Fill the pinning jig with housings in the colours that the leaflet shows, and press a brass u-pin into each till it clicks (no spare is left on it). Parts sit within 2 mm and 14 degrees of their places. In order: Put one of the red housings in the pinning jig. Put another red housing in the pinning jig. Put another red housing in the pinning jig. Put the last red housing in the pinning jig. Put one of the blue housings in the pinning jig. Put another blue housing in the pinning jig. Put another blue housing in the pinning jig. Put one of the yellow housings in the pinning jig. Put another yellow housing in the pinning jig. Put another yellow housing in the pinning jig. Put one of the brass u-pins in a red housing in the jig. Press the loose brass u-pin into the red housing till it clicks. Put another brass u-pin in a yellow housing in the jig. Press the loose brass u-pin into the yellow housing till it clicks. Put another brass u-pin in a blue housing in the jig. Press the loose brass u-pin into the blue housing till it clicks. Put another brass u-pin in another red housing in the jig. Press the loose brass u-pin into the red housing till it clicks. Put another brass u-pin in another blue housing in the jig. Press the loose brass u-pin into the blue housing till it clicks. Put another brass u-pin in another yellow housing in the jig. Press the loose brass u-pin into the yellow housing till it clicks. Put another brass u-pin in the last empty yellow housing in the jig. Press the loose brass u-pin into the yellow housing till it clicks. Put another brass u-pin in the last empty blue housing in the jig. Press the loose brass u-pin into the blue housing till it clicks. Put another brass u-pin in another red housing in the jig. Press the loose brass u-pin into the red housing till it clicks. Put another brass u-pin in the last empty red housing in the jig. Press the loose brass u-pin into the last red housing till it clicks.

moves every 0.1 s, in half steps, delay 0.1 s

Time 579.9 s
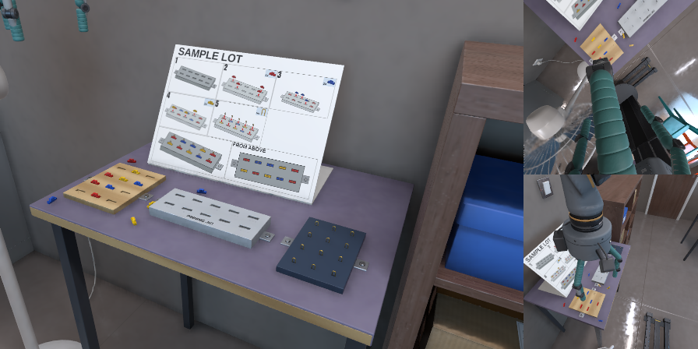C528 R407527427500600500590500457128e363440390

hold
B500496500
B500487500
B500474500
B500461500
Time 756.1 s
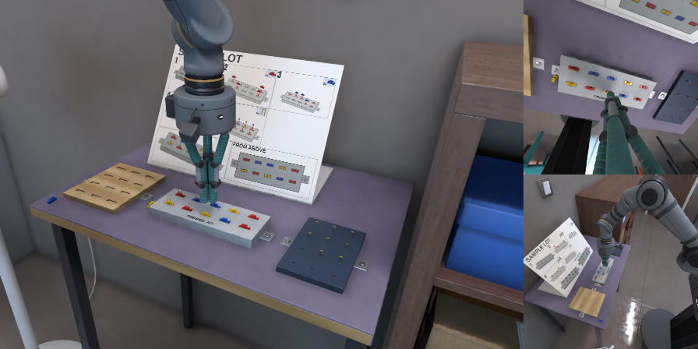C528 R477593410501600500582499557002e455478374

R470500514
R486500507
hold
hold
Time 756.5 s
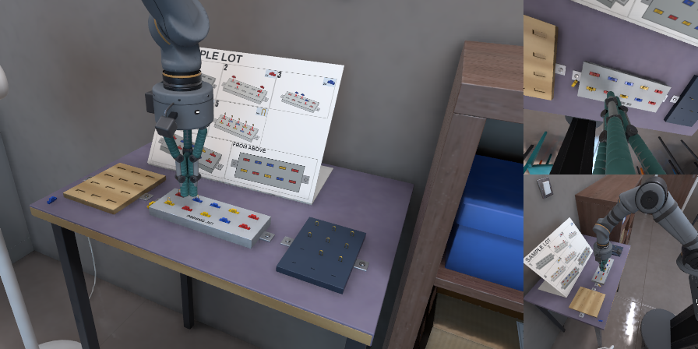C528 R470593414500600500582500557002e450478376

hold
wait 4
R497506497
R495514493
R495516493500498500500
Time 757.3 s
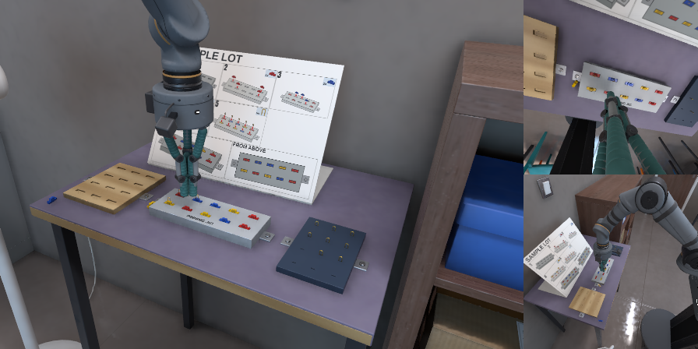C528 R469594414500600500582500557002e450478376

R498514496
R498512499
R500508500
R500506500
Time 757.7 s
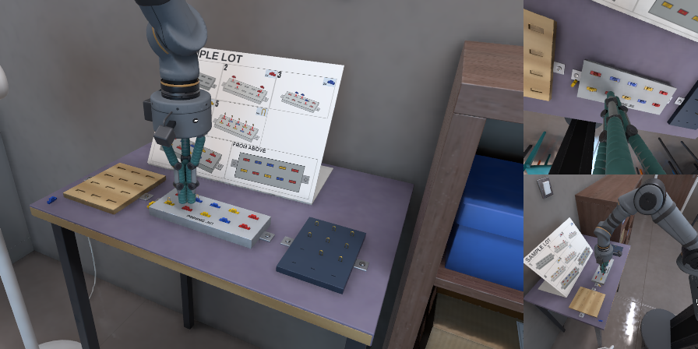C528 R469597413500600500582500558002e450479377

R500506500
R500506500
R500504500
R500504500
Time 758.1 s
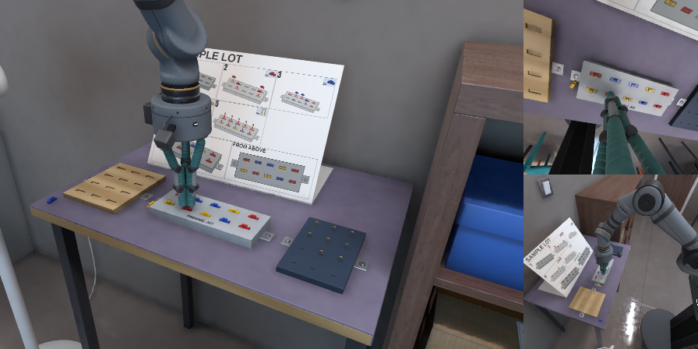C528 R469598413500600500582500558002e451480378

R500504500
hold
hold
hold
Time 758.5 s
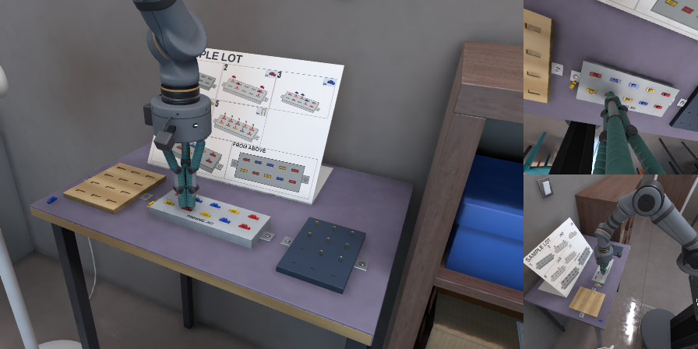C528 R469599413500600500582500558002e451480378

hold
R500504500
hold
R500506500
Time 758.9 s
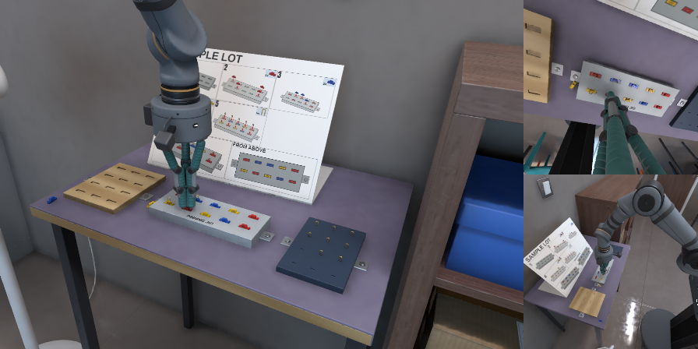C528 R469599413500600500582500558002e451480378

hold
hold
R500500500
R500494500
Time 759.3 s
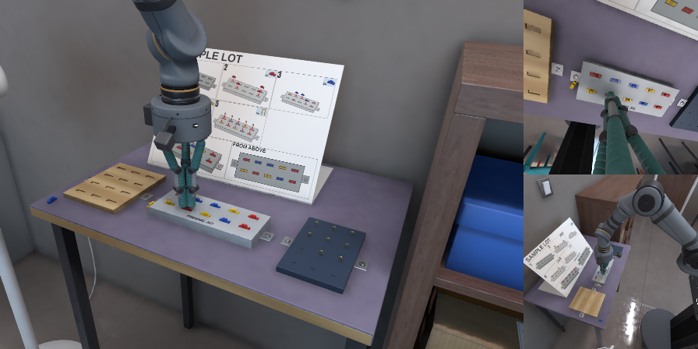C528 R469599413500600500582500558002e451481378

R500492500
R498492499
hold
R500502500
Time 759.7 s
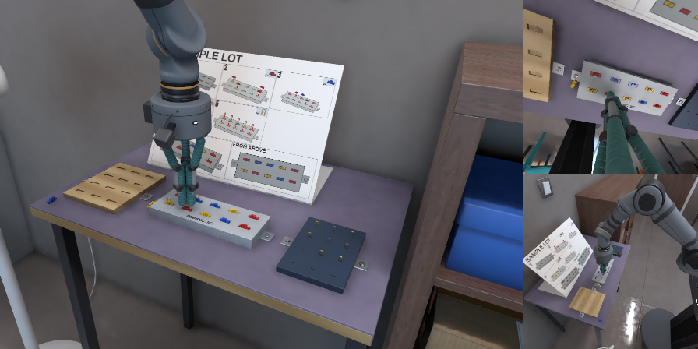C528 R469597413500600500582500558002e450480377

hold
R500504500
R500504500
R500506500
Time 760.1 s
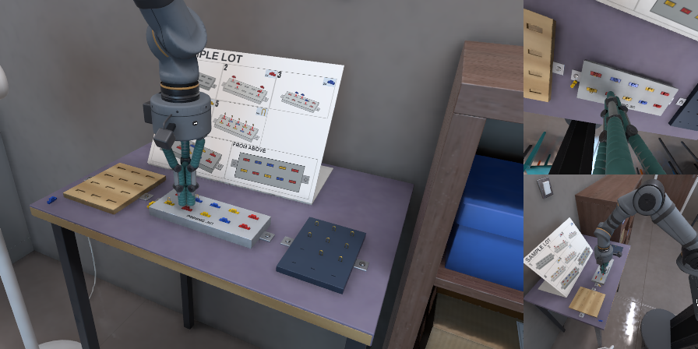C528 R469598413500600500582500558002e450480378

hold
R500504500
hold
hold
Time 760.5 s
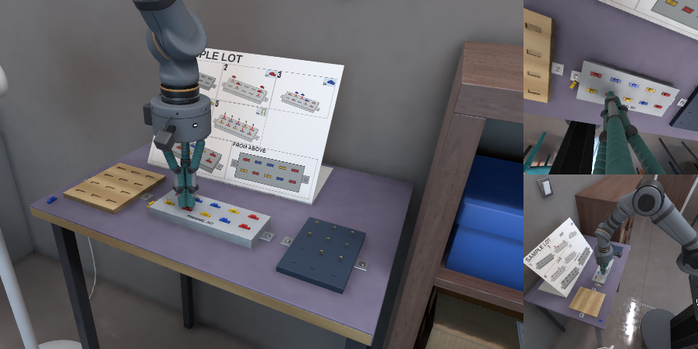C528 R469599413500600500582500558002e450480378

hold
R500504500
R502506501
hold
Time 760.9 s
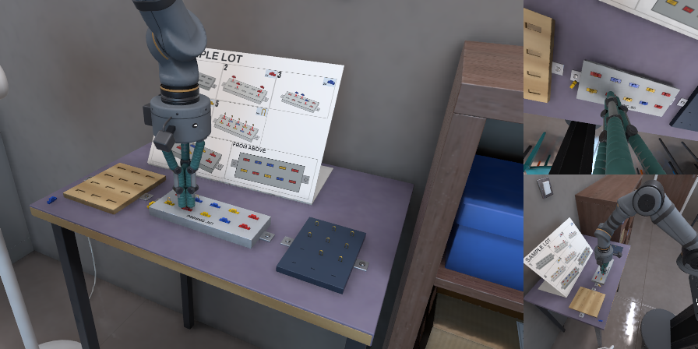C528 R469599413500600500582500558002e450480378

hold
R500500500
R500494500
R500492500
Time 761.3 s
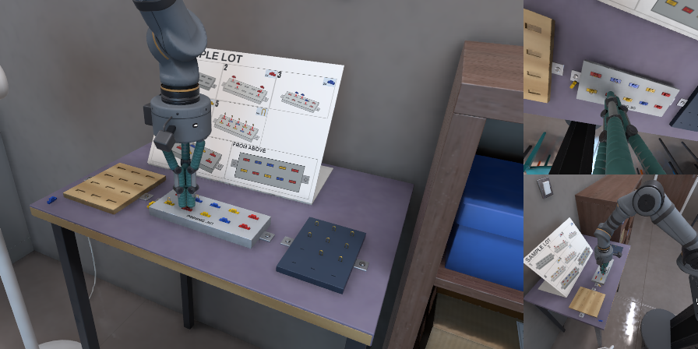C528 R469598413500600500582500558002e451480378

R501492498
hold
R500502500
R500504500
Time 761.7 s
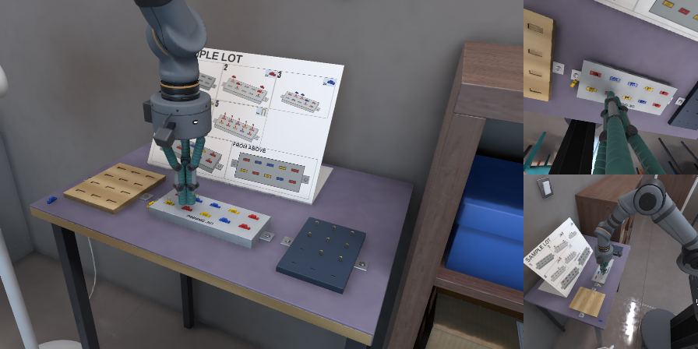C528 R469597413500600500582500558002e450479377

R500504500
R500504500
R500506500
hold
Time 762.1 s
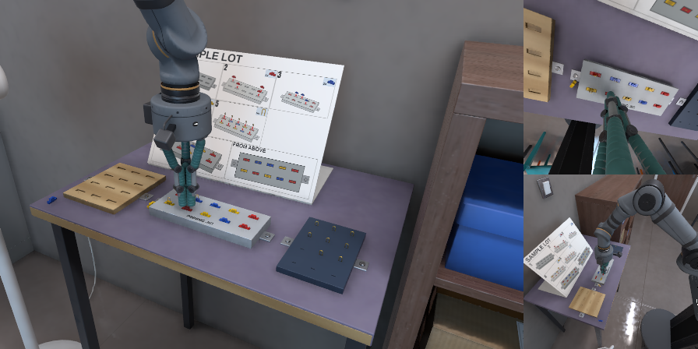C528 R469598413500600500582500558002e451480378

R500504500
R500504500
hold
hold
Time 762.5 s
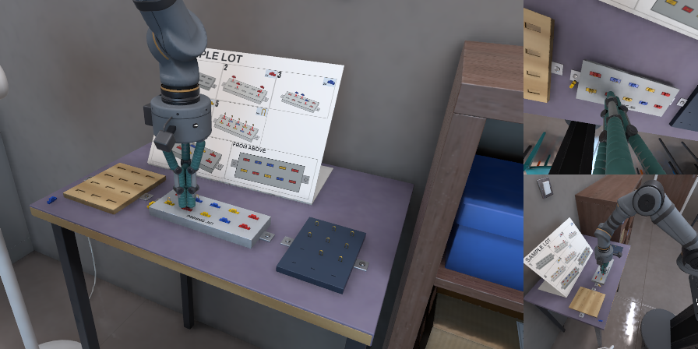C528 R469599413500600500582500558002e451480378

R500498500
R500494500
R500490500
R502484501
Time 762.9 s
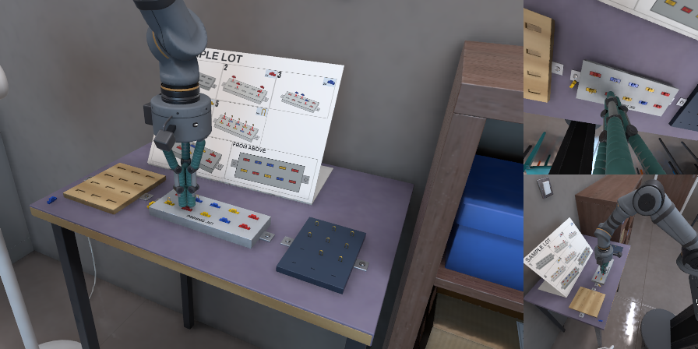C528 R469598413500600500582500558002e450480378

R503480505
R504478508
R502486507
R502494504
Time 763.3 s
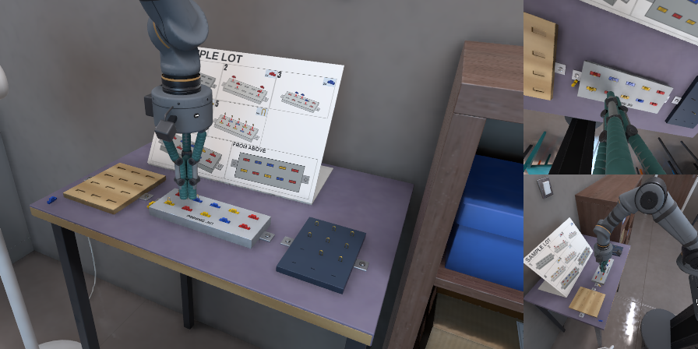C528 R469594414500600500582500558002e450478376

hold
hold
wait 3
R497506495
R494514492
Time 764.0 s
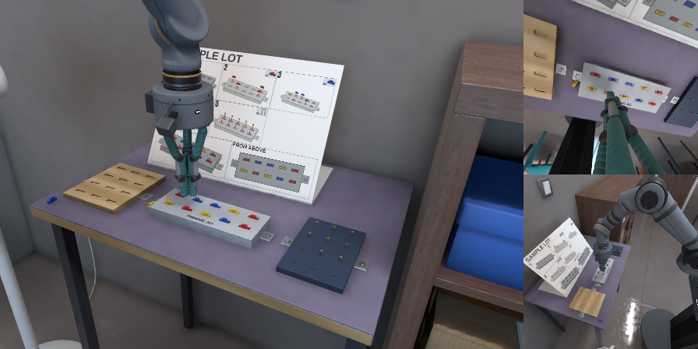C528 R470593414500600500582500558002e450478376

R495516493
R497514497
R498510499
R500508500
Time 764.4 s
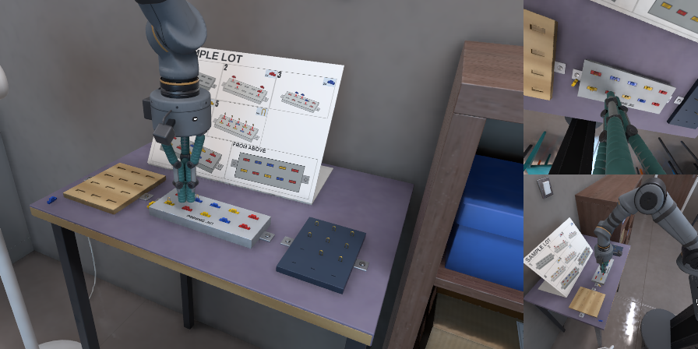C528 R469596413500600500582500558002e450479377

R500508500
R500506500
R500504500
R500504500
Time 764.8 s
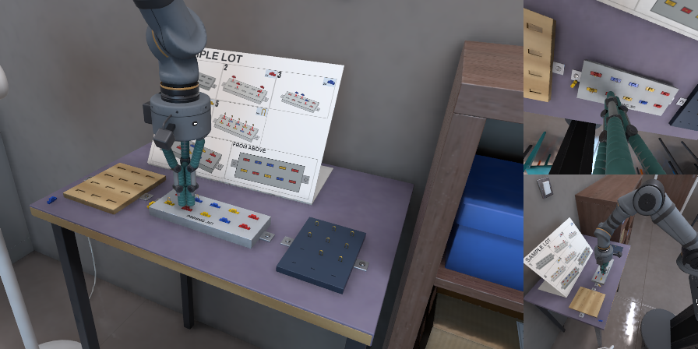C528 R468598413500600500582500558002e450480378

R500504500
R502504501
hold
hold
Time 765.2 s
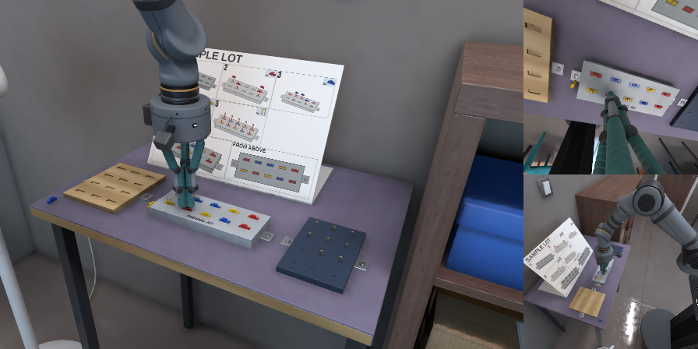C528 R469599413500600500582500558002e451480378

R500498500
R500494500
R500492500
R503494500
